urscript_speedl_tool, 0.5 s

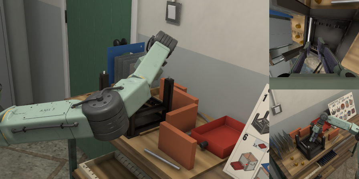R 22 451 1075, -32 83 46, 62 55 -56, 22. Base. Camera 600, 1 39 92, 100 -4 0

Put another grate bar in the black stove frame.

speedl(in_tool([-0.037, 0.081, -0.086, -0.25, -0.06, -0.66]), a=5)
rq_move(208)
set_base([0.000, 0.000, 0.000])
